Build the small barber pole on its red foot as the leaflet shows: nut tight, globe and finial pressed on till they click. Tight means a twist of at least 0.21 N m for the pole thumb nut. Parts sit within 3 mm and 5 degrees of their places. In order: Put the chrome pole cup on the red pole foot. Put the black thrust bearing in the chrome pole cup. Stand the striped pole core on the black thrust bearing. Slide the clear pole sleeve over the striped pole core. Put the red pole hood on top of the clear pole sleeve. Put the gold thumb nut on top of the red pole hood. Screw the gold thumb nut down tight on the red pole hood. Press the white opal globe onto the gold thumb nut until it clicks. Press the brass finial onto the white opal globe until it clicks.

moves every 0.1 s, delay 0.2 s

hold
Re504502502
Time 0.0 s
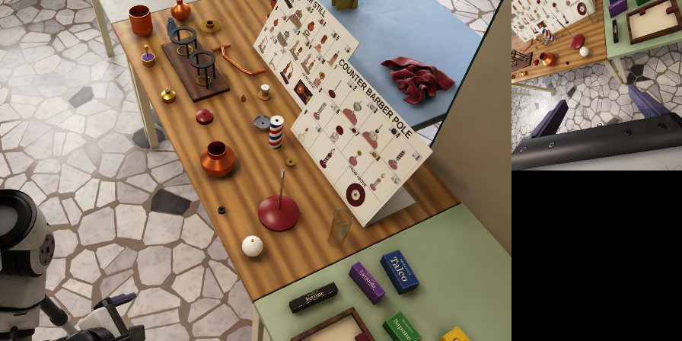C553 R449722329538576553555527421110e385756285

Re511506504
hold
hold
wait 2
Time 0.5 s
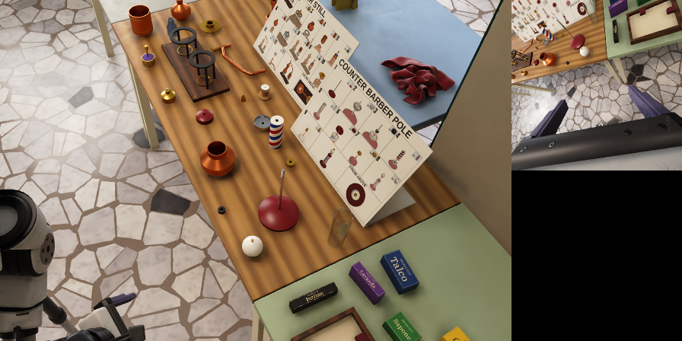C553 R449722329538576553555527421110e388758286

B500502500
B501507500
B501513500
B502519499
B502524499
B503529499
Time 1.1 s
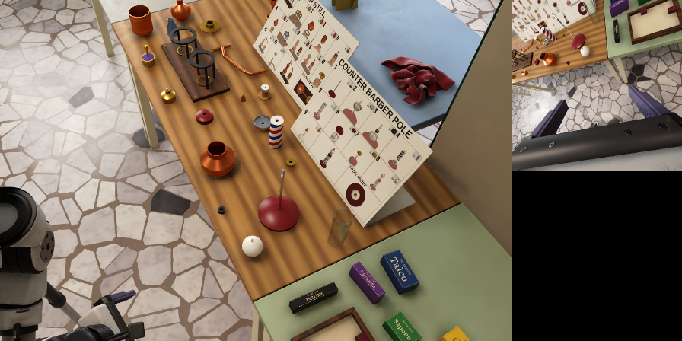C553 R448722332538576553555527421110e387758291

B503533500
B503537499
B503540499
B504543499
B504544499
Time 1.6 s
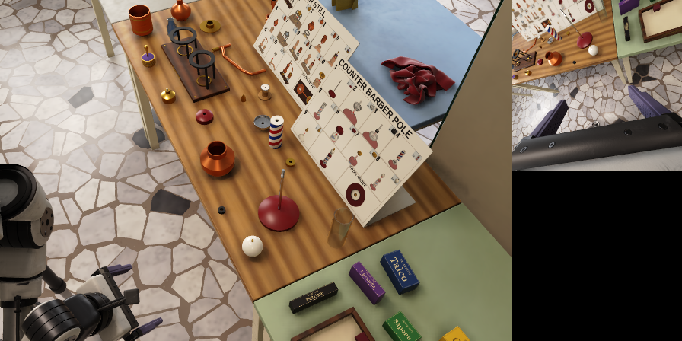C553 R443722347538576553555527421110e382758307

B504545499
B504545499
B504544499
B504543499
B504541499
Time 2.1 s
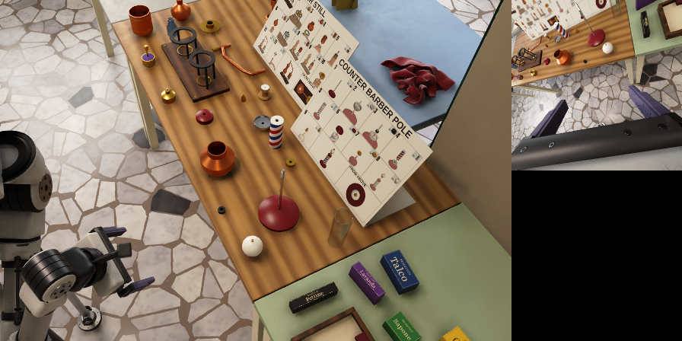C553 R437722369538576553555527421110e375758329

B503538499
B503535499
B502531499
B502526500
B502521500
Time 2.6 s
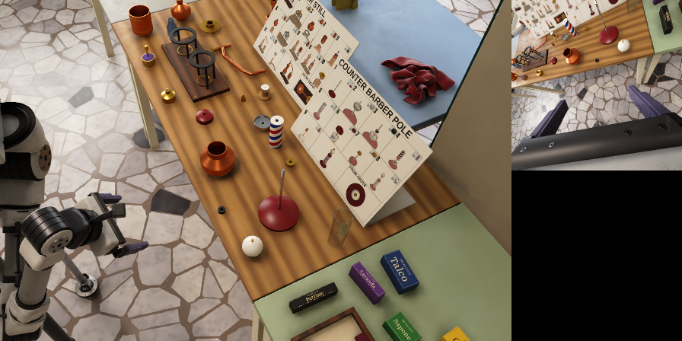C553 R431722388538576552555527421110e370758347

B502515500
B501510499
hold
hold
hold
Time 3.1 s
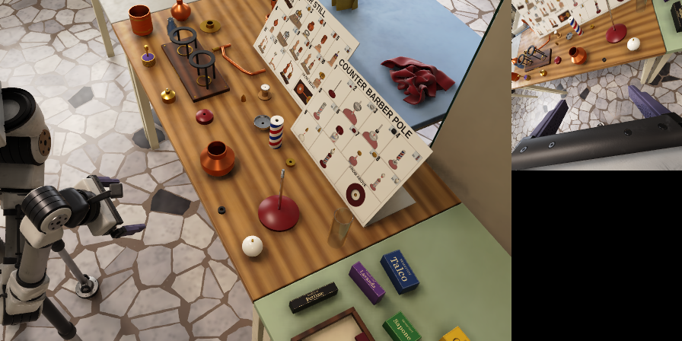C553 R429722396538576552554527421110e368757354

hold
hold
hold
R502500501
R507501503500501501500
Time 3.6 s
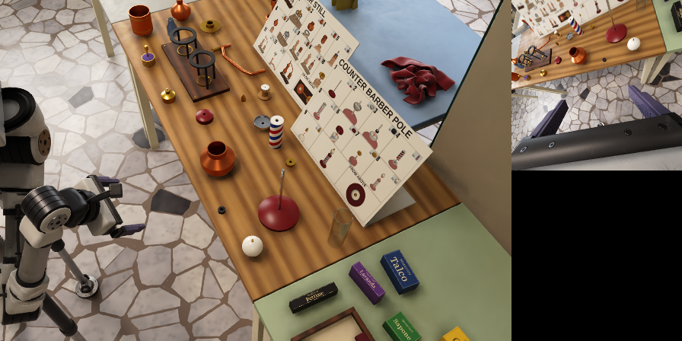C553 R429722396538576552554527421110e368757354

R515502507500502503500
R522503511500502504500
R530505516499503505500
R536507521498504505500
R541509527498505506500e538488499
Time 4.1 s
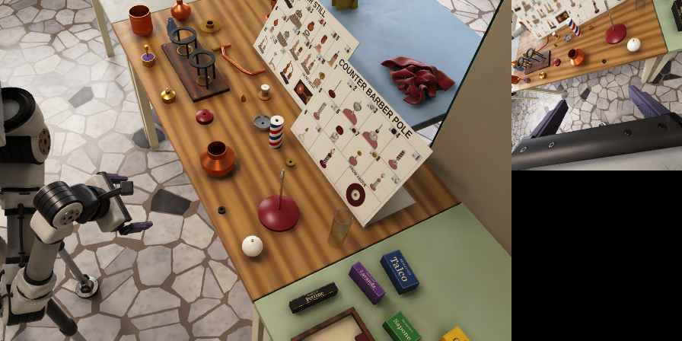C553 R436722399536578551551529419110e374754352

R545511533497505506500e544486502
R549513541496506505500e549484505
R550515548494507503500
R549517554493507502500
R547518560493507500500
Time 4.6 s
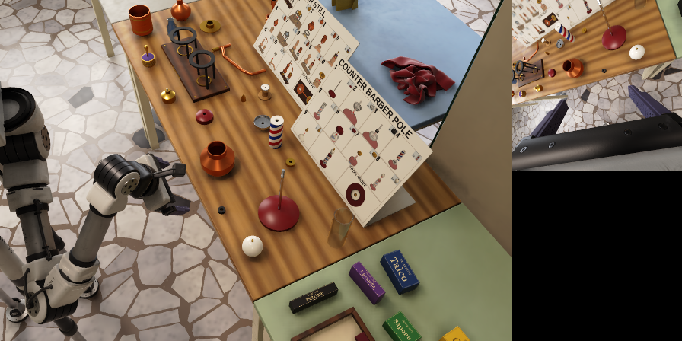C553 R458728415532584544541530414110e397747354

R543519565493506498500
R539520569493506495500e554478528
R533519572493505492500e552475533
R528517573494504490500e549477538
R522515573495503489500e545479541
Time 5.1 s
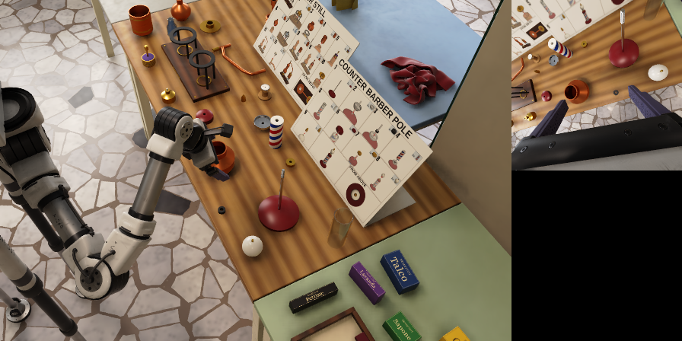C553 R480737447538588529531517407110e425735367

R516513571497501487500e539480542
R510511569498500486500e534481542
R506508564499499487500e529482541
R502506559500497488500e524483539
R499504552501497488500e519485534
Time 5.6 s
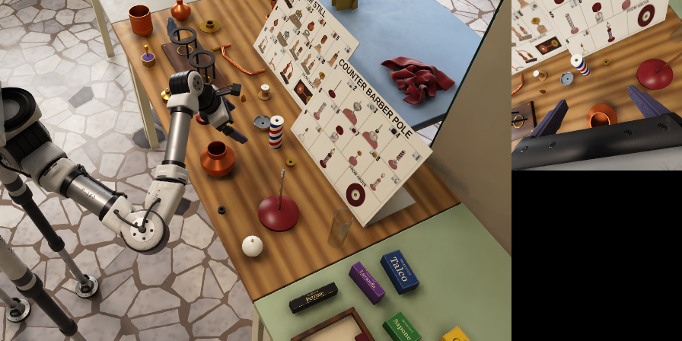C553 R489744484556580521530504405110e445724389

R497503545502497489500e514489529
R496501537502497491500e510492524
R496501527502497494500e507492519
R497501517501498496500
R499500508
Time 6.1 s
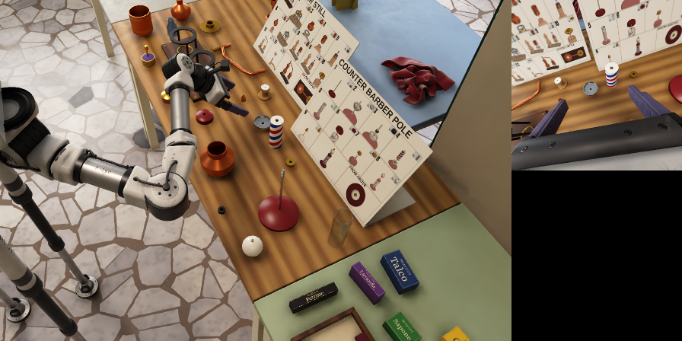C553 R488746507568569526535500406110e452718403

hold
hold
hold
R503508503
R506516506500500500474
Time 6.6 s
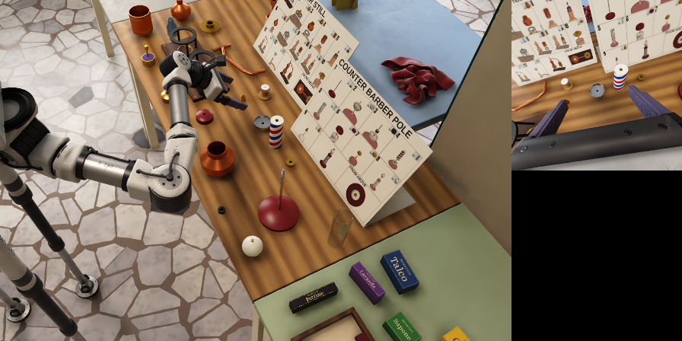C553 R487746510569567527536500407110e452718405

R511527509
R515535511
R518542513501499500500
R520546514
R521547514
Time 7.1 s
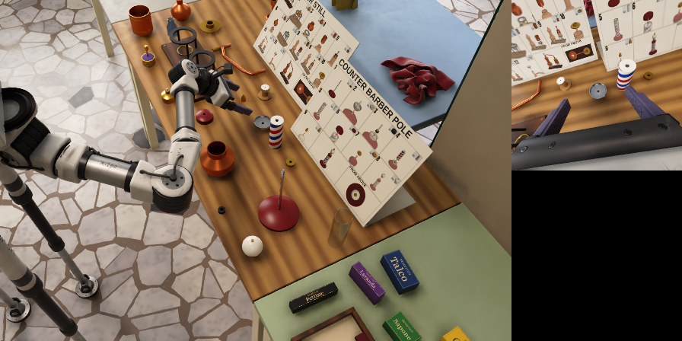C553 R492758514569567527536500407093e452723408

R522546513e498518515
R522542511e498515514
R522537507e498513512
R517528505
R512519503
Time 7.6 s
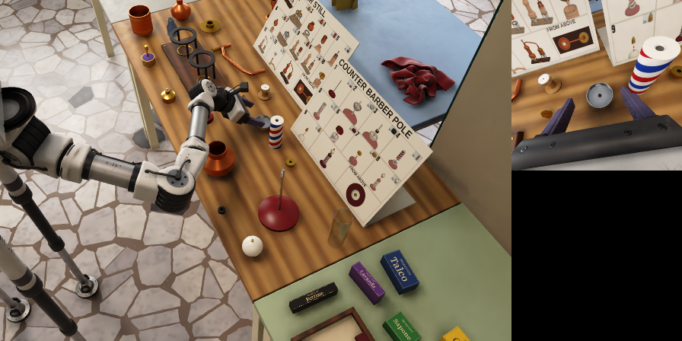C553 R504783521569567528537500407084e451734416

R506509502
hold
hold
hold
R501503500
R502505501499500499460
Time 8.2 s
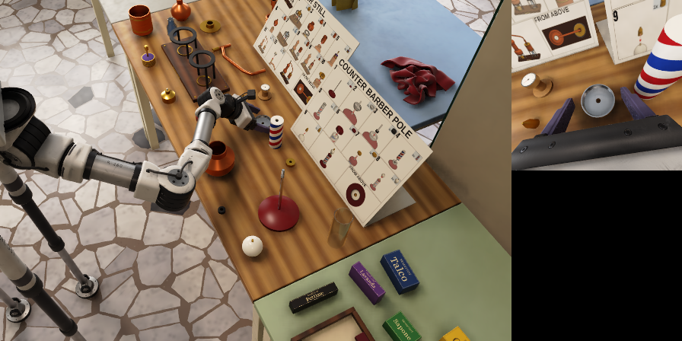C553 R508788522569567528537501407084e450736418

R501504501499500499460
R501501500500500500460
hold
R500500499500501500460
R500500500500500500460
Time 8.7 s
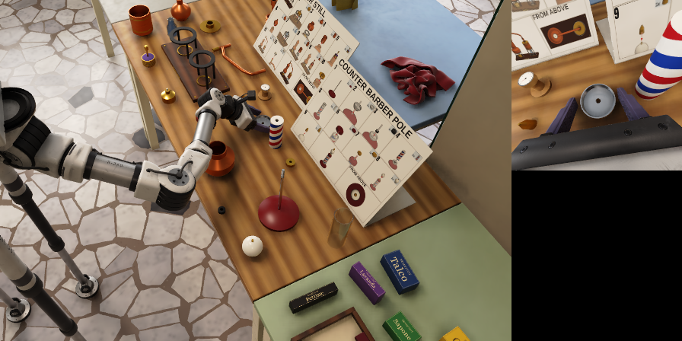C553 R508789522569567528537500407059e450737418

R500499500500500500490
R500494500500500500490
R498486499500500500490
R492480497
R486477492500501500500
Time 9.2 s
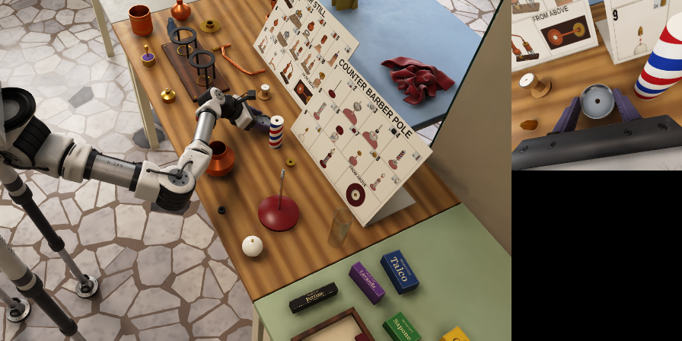C553 R508787522569567527537500407059e450736418

R479471486500502500500
R476464479500502500500
R477460472500503500500e499482473
R482460466500503500500e498478471
R492460461500503500500e495478467
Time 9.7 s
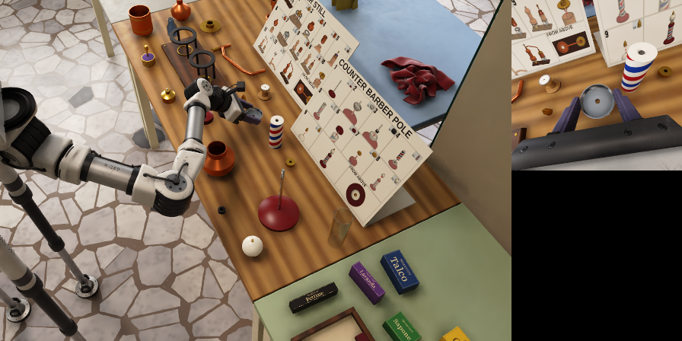C553 R498771513570567526534500406059e450730408

R502462458500503500500e492480465
R511465456499504500500e490483466
R517467455499504500500e488484467
R522469455500504500500e486483466
R526471456500504500500e486483469
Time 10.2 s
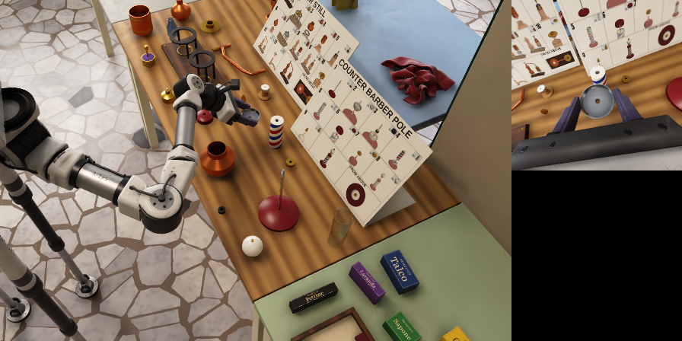C553 R499752492572567521529499404059e446721391

R528472456500503500500
R528473456500503500500
R529474456500504500500
R529475456500504500500
R528476455500503500500
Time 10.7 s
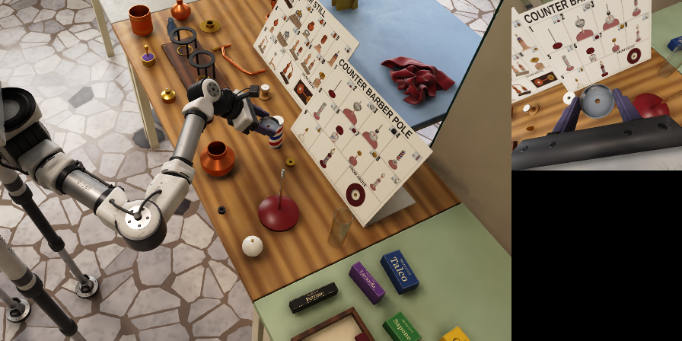C553 R513738470572567517523500403059e439713377

R526478453500503499500
R521482454500503499500
R516486457
R509492466500502500500
R503496475
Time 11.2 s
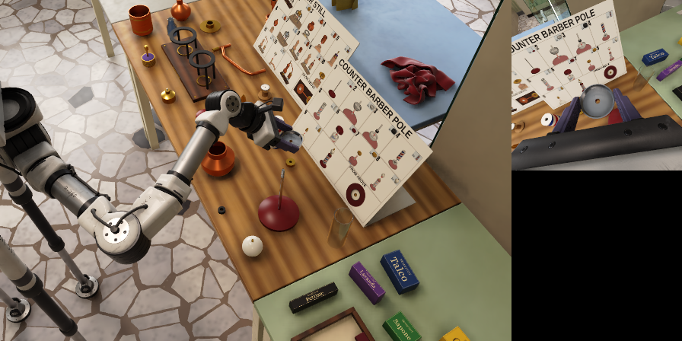C553 R525728447573567513518500402059e432710367

R500499487
hold
hold
hold
R494502497
R488504492
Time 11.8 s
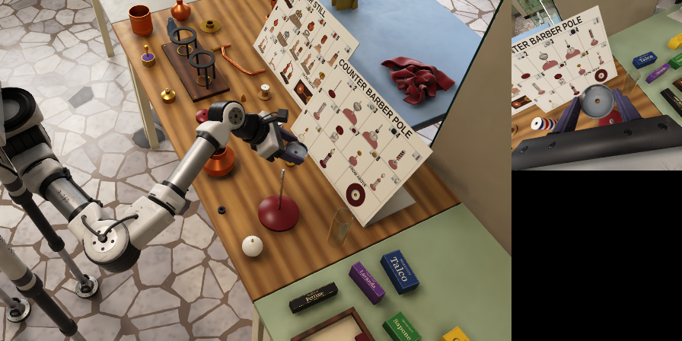C553 R526727440574567513517500401059e429710364

R484506489
R484507489
R487510491
R492511494
R497510497
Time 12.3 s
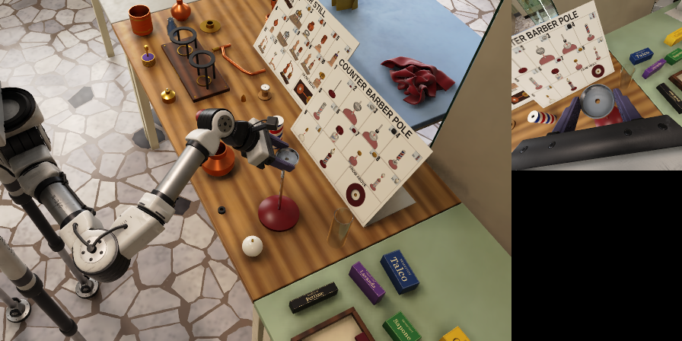C553 R519730436574566513517500401059e423713359

R499509500
R500508500
R500508500
R500507500
R500506500
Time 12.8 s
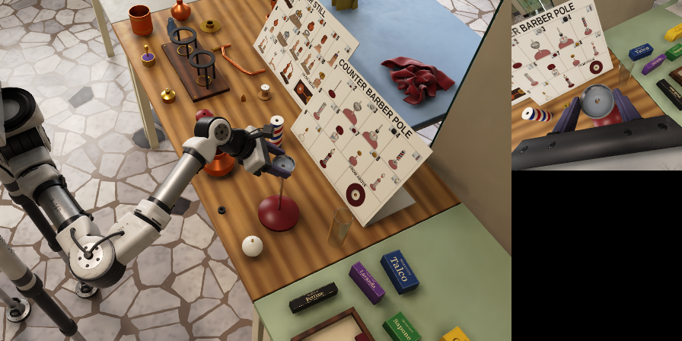C553 R519735435574567512517500401059e421716358

R499505500
hold
hold
hold
R500508500
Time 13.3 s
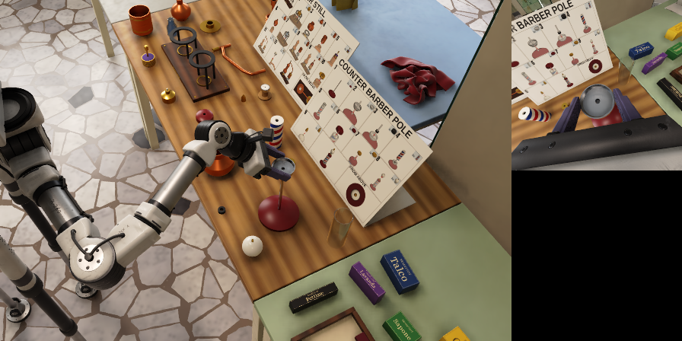C553 R519737435574566512517500401059e421717358

R500518500
R500529500e496513499
R500535500
R499540501
R500541501
R499541500
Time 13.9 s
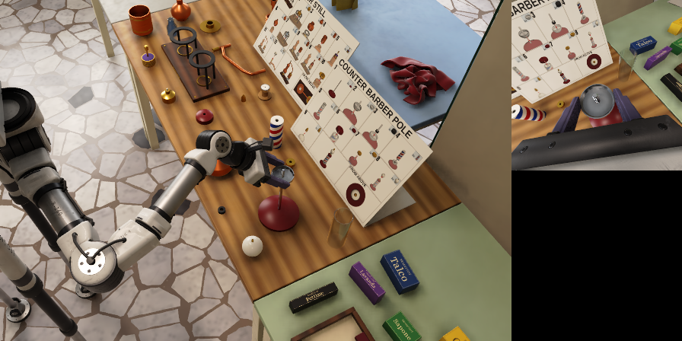C553 R519749435574566512517500401059e419725358

R499541500
R499541500
R499540501e494520504
R499534501
R499527501
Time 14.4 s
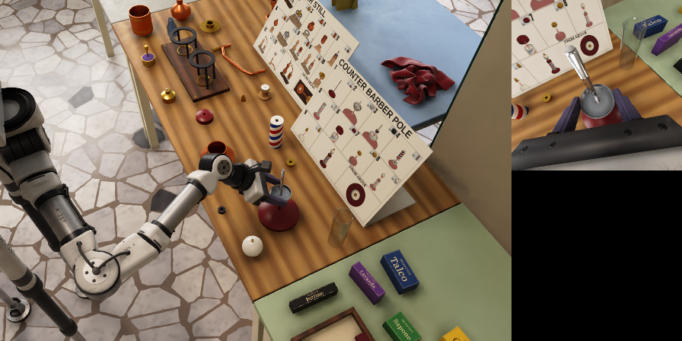C553 R519768435574566512517500401059e417735360

R499520501
R499513501
R499506501
hold
hold
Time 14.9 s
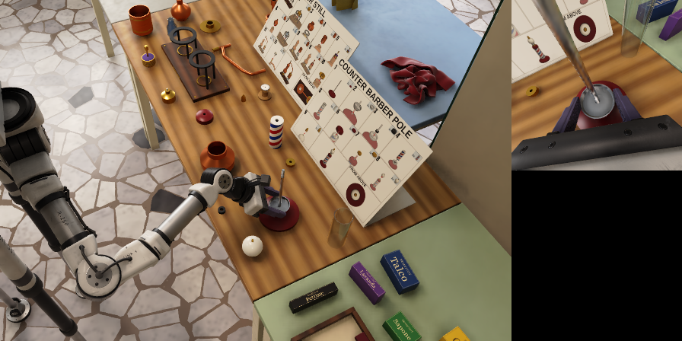C553 R519781435574566512516500401059e414742361

R499501501500499501515
R499500501
hold
hold
hold
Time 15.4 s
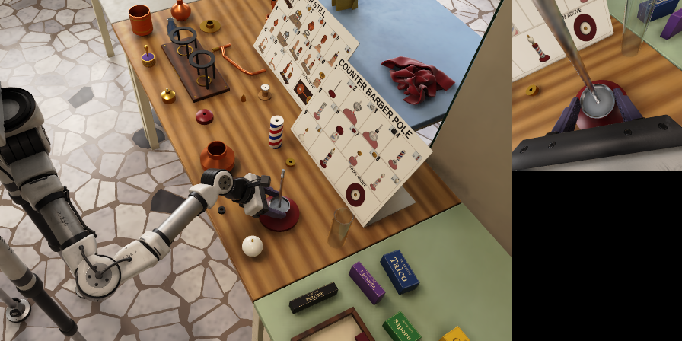C553 R519781435574567513517500402074e415742361

hold
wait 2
R493497499
R485494498
R476491498
R470489498e483497488
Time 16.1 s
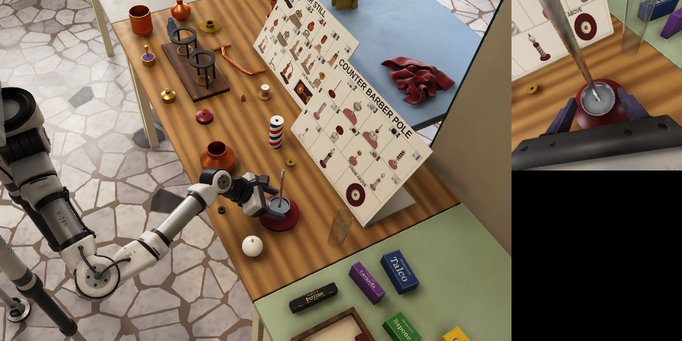C553 R516780435573567513517500402074e413741360

R462487500500499502500e481493486
R456486502500498504472e480491485
R451488504499497505500e480490485
R450491505499497505500e481490487
R454497505499497505500
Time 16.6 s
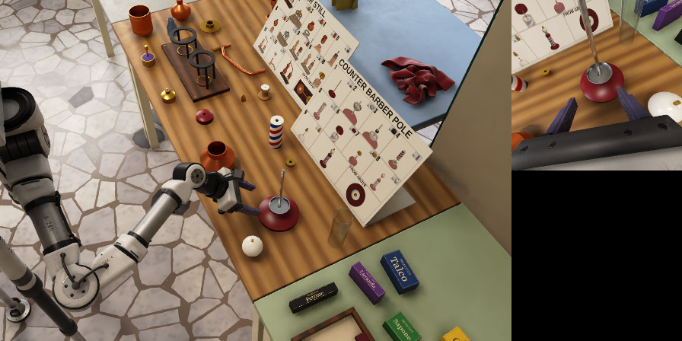C553 R499774435571569514519500402074e405740354

R460501505499497505500
R470506504499498504500
R480507503
R490505502
R496502501500499501500
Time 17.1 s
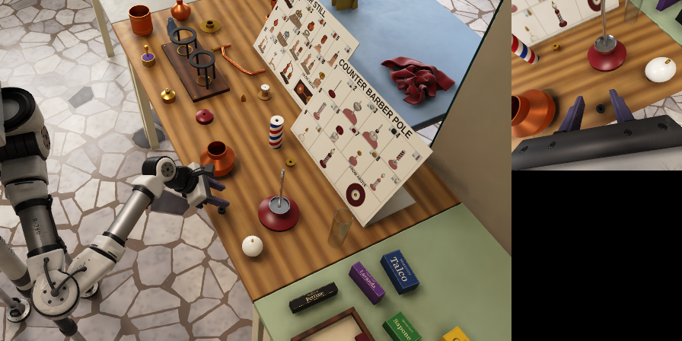C553 R478774437566574516523500403046e395738349

R500500500
hold
R501501500
R501507500
R501514500
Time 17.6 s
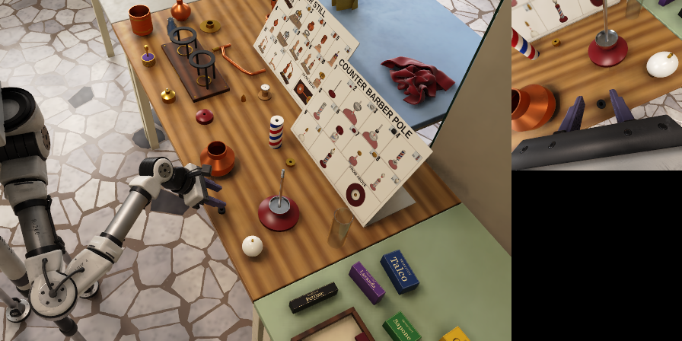C553 R477775437565574516524500403046e395737349

R502521499
R502524499
R501523500
R500520500
R500516500
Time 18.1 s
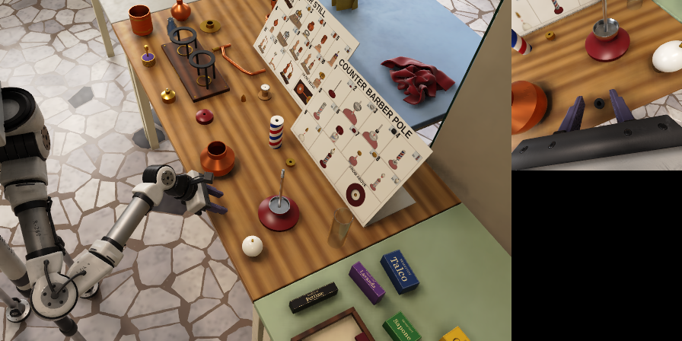C553 R478785437565574516524500403046e393742350

R500512500
R500507500
hold
hold
hold
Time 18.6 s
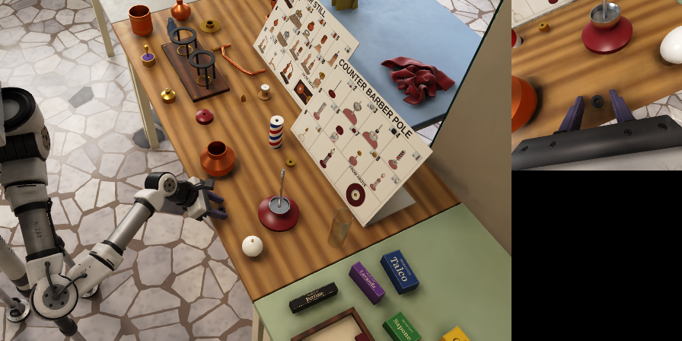C553 R478790437565574516524500403046e392745351

R500501500
R500502501500500500460
R500502501500500500460
R500501500500500500460
R500500500500500500460
R500500500500500500472
hold
